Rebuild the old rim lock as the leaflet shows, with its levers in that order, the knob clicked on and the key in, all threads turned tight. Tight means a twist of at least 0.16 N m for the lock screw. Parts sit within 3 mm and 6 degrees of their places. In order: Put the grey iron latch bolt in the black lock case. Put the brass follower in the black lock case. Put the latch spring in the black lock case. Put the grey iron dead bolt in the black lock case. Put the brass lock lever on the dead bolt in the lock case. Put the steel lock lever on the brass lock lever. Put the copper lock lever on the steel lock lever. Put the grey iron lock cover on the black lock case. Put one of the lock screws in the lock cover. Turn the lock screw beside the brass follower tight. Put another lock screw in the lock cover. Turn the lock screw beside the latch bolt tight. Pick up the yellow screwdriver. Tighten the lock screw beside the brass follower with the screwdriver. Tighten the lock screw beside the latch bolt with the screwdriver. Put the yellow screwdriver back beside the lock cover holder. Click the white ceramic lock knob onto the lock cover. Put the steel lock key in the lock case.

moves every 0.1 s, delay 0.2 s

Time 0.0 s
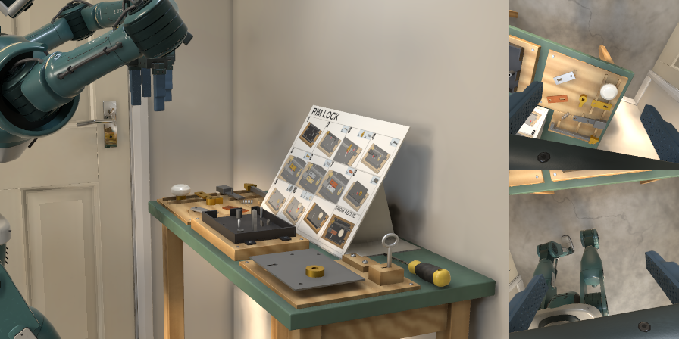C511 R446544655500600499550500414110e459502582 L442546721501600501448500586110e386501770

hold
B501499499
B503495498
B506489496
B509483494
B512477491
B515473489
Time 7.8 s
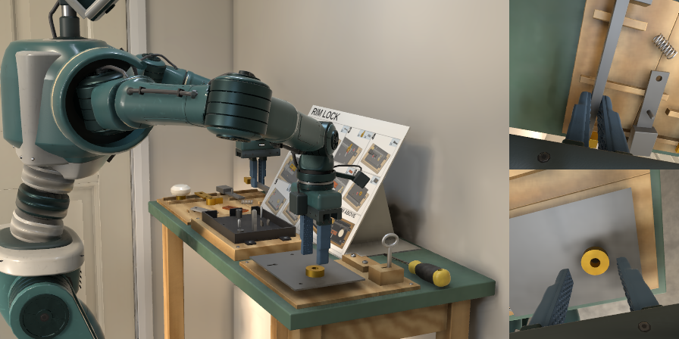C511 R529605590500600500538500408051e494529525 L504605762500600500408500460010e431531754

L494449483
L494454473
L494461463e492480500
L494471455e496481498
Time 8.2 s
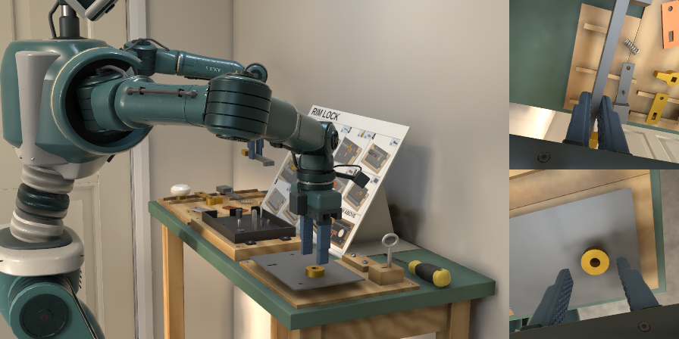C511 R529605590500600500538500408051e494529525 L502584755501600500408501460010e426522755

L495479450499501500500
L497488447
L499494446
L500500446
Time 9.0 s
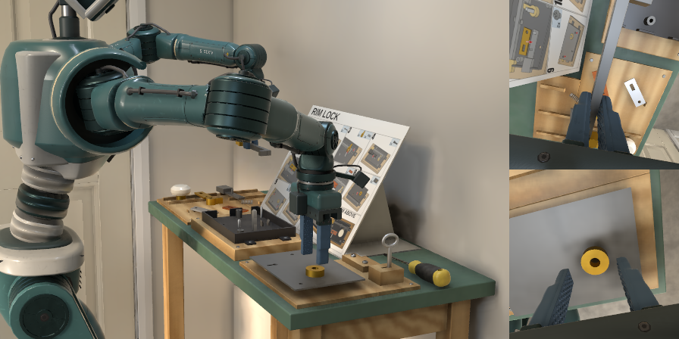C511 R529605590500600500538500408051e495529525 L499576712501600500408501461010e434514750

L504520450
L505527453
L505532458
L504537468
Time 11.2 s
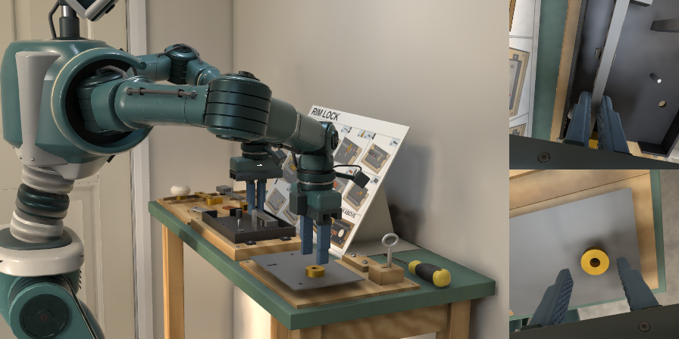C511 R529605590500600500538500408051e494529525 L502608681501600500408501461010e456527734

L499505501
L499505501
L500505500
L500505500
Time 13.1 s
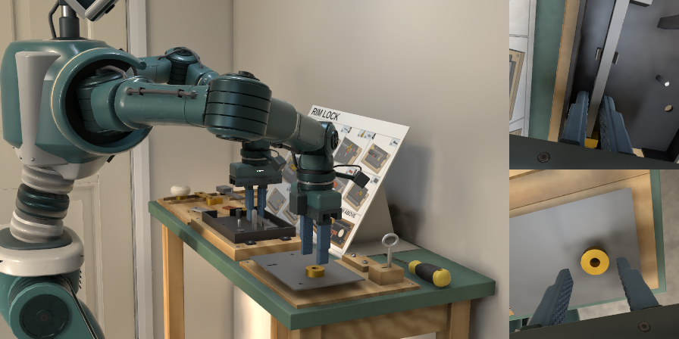C511 R529605590500600500538500408051e494529525 L502610681501600500408501461015e456528734

L496474508500489500500
L491477518500479500505
L485482533500471500500
L479488544500466500508
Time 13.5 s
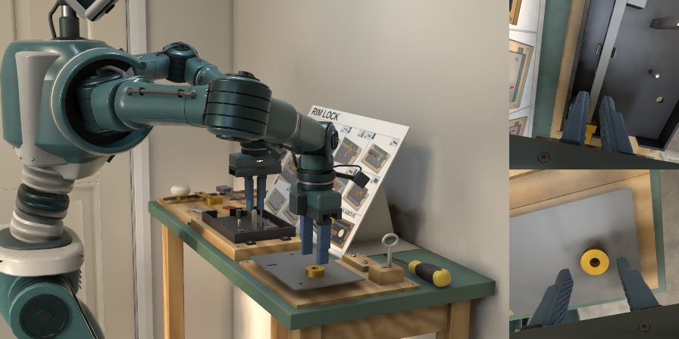C511 R529605590500600500538500408051e494529525 L500601685501600500415501447015e452523738

L474494551500464501500
L474497552500465501504e456495529
L474500552500466501500e456497525
L474502552500466501503e455500522
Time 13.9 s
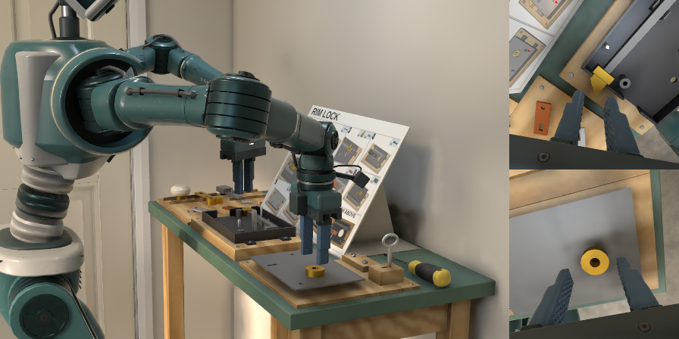C511 R529605590500600500538500408051e494529525 L492598702501600500445500416027e435521750

L474506552500467501500
L475509551501467500504
L476514548501466500500
L479517541500468501500
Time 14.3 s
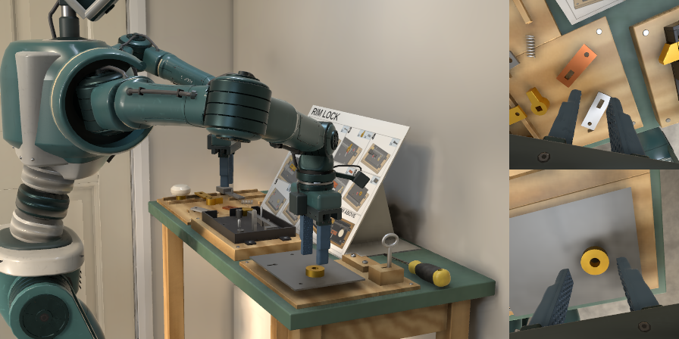C511 R529605590500600500538500408051e494529525 L481600726501600500497500400034e417522759

L485520529500474501500
L492519518501480500500
L497512507501489500500
L499504502
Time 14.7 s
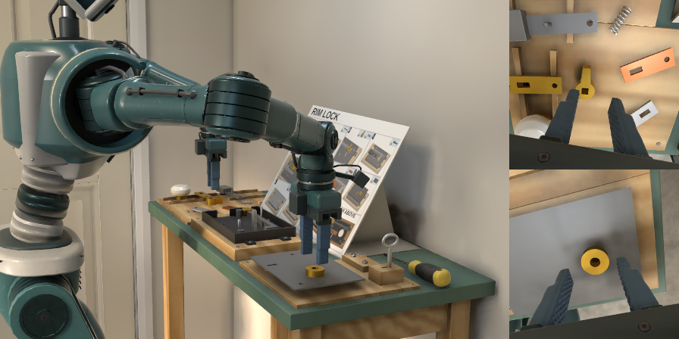C511 R529605590500600500538500408051e494529525 L475606739500600499533499406034e407527762

L500500500
hold
L500501500
L500507499500501500500e502499500
L499513498500502500500e506501499
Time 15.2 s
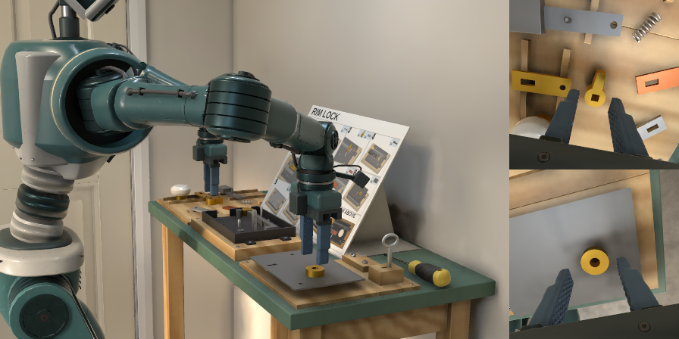C511 R529605590500600500538500408051e494529525 L474608740500600500539500408034e407527762

L499515498
L499514499
L500508500
L500503500
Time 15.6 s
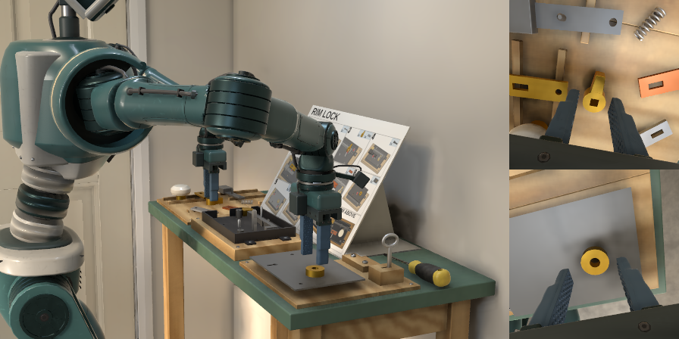C511 R529605590500600500538500408051e494529525 L474614739500600500537500407034e409528761

hold
L500500499500500500480
hold
L500500500
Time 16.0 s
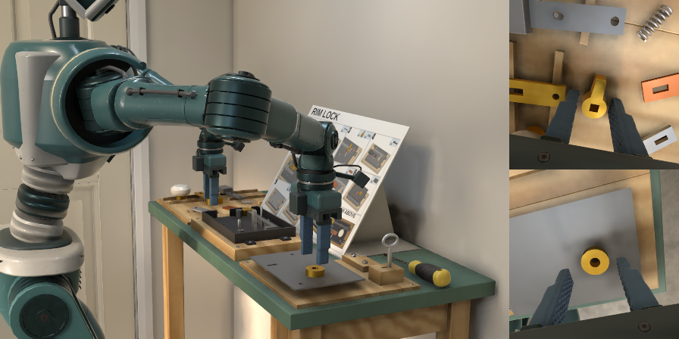C511 R529605590500600500538500408051e494529525 L474615739500600500537500407033e409528761

hold
hold
hold
L501490498
L502479493
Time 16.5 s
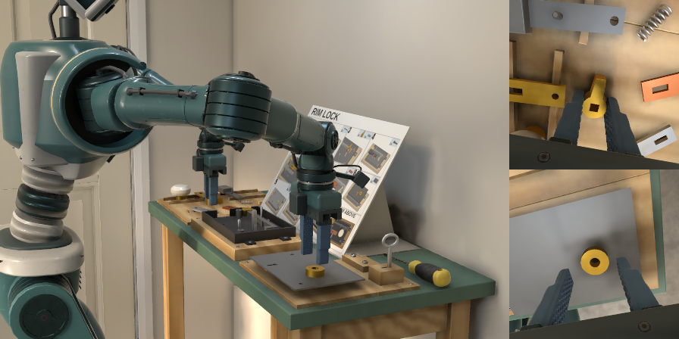C511 R529605590500600500538500408051e494529525 L474615739500600500537500407024e409528761

L507472481
L511472470
L515475460
L516480455e532486490
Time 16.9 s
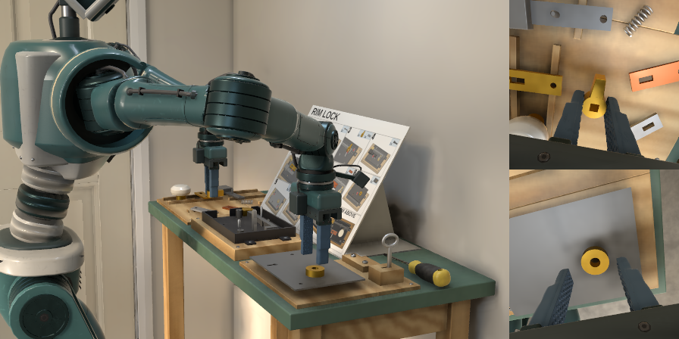C511 R529605590500600500538500408051e494529525 L475607734500600500537500407024e411525761

L517485452e535487488
L517488452e537489485
L517490451e539493482
L517491451e539493479
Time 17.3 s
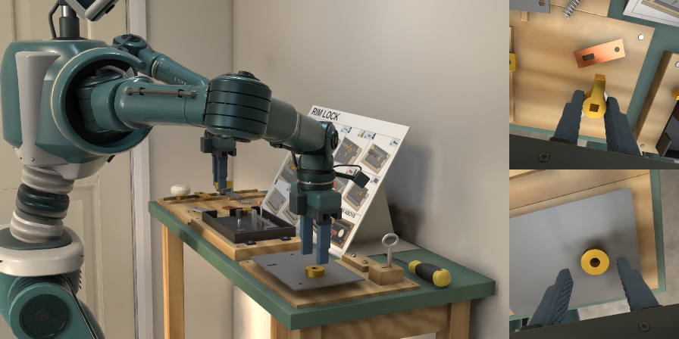C511 R529605590500600500538500408051e494529525 L482599715500600500537500407024e426520755

L517494451e539494476
L517495451499499500500
L518496450
L518497451
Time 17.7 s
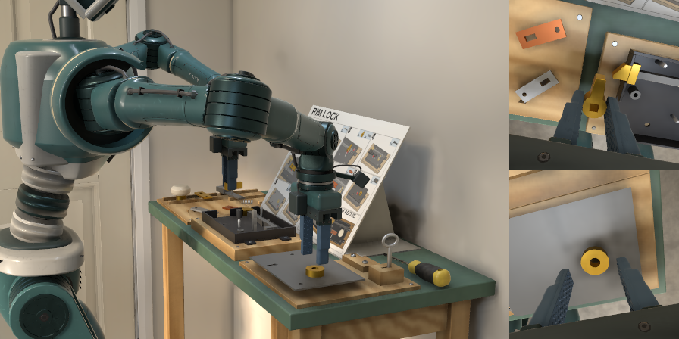C511 R529605590500600500538500408051e494529525 L489595692500600500538500407024e442518745

L517497450
L517498451
L516500453
L515502457
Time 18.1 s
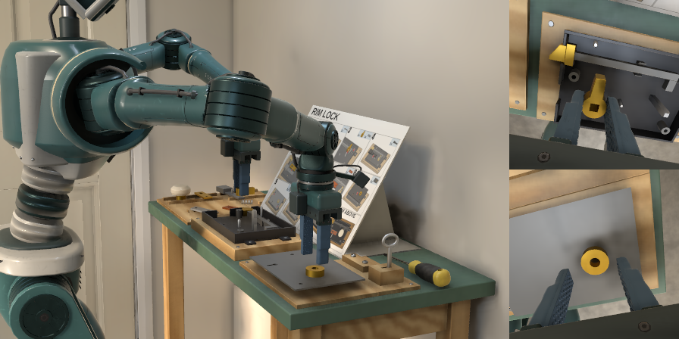C511 R529605590500600500538500408051e494529525 L496594672500600500538500407024e456518731

L511504468
L507505479
L504504491
hold
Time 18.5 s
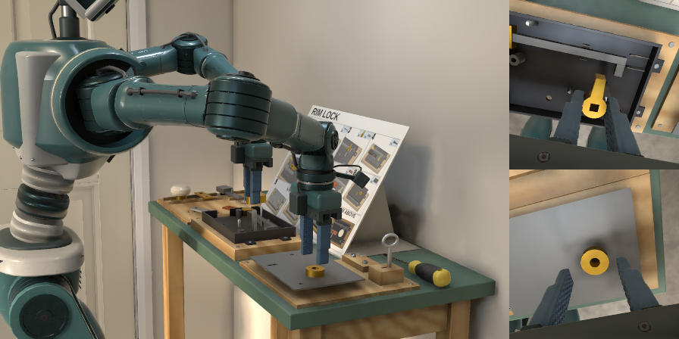C511 R529605590500600500538500408051e494529525 L501596658500600500538500407024e464520719

L500500500
hold
hold
L500500500500499500500
L500502500
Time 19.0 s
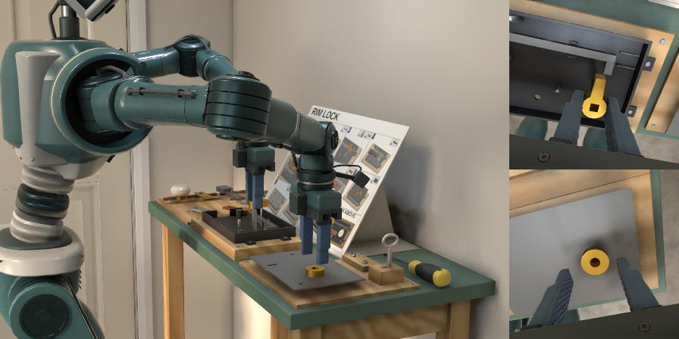C511 R529605590500600500538500408051e494529525 L501596657500600500538500407024e464521719

L499504500
L499505500
L500505500
L500506500
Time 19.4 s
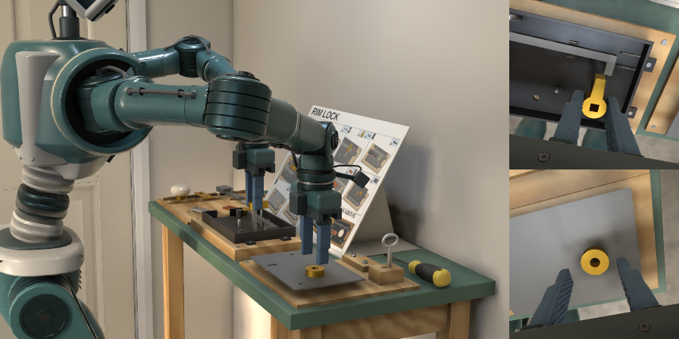C511 R529605590500600500538500408051e494529525 L501598657500600500539500408024e464521719

L500506500
L500506500e501500498
L500506500
L500505500
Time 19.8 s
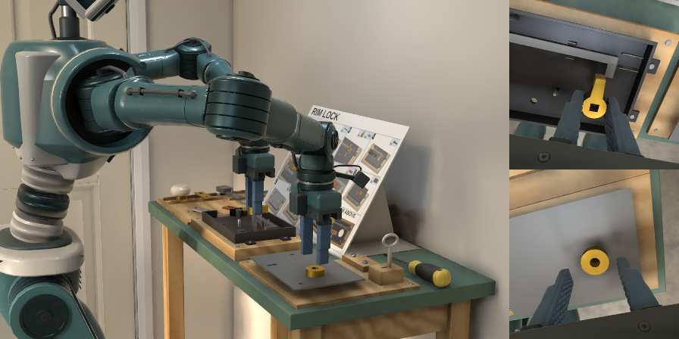C511 R529605590500600500538500408051e494529525 L501600657500600500539500408024e465522718

L500506500
L500506500
L500506500
L500505500
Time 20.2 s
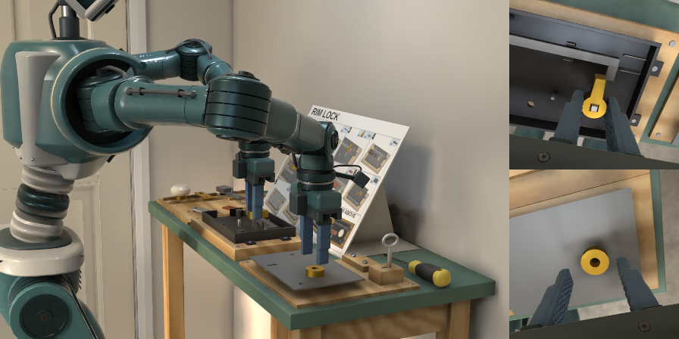C511 R529605590500600500538500408051e494529525 L501603657500600500539500408024e465523718

L500505500
L500505500
L500506500
L500506500
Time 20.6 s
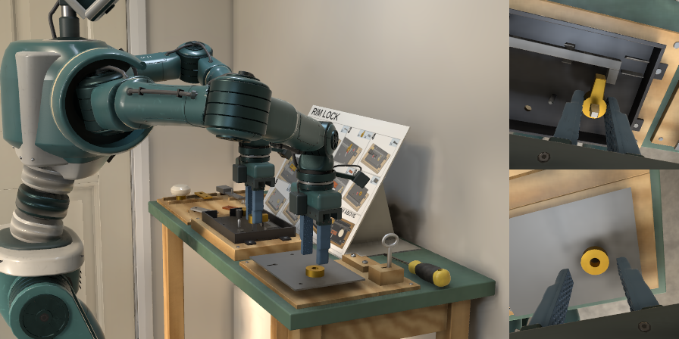C511 R529605590500600500538500408051e494529525 L501605657500600500539500408024e465525718

L500506500
L500506500
L499506500
L499505500
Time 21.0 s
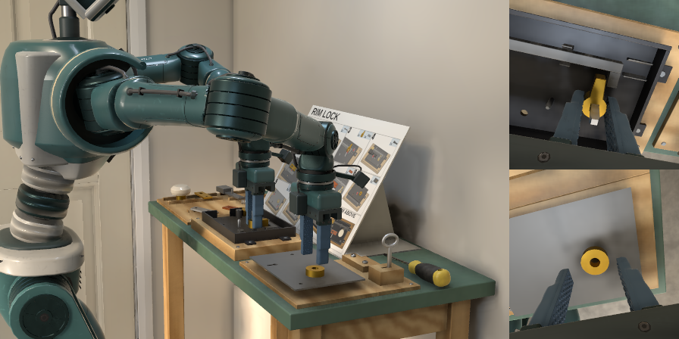C511 R529605590500600500538500408051e494529525 L501608657500600500539500408024e466526717

L500505500
L500506500
hold
L500500500
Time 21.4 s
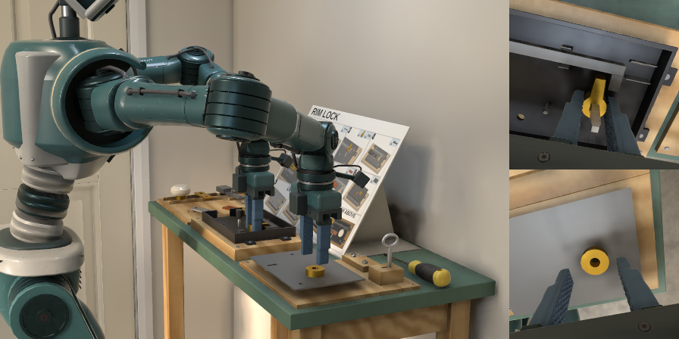C511 R529605590500600500538500408051e494529525 L501610657500600500539500408024e466527717

hold
hold
hold
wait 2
L500500500500500500510
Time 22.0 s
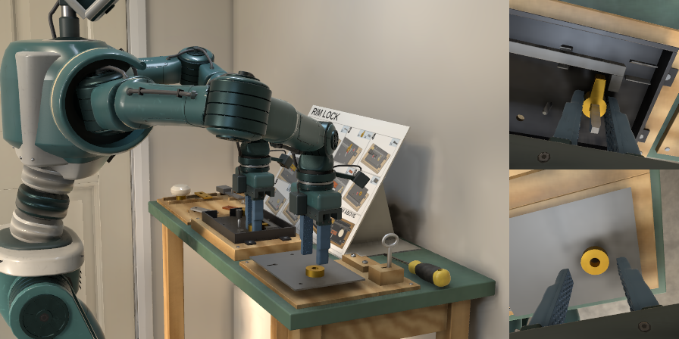C511 R529605590500600500538500408051e494529525 L501610657500600500539500408024e466527717

L500500500500500500506
hold
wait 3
L500489500
L500477501
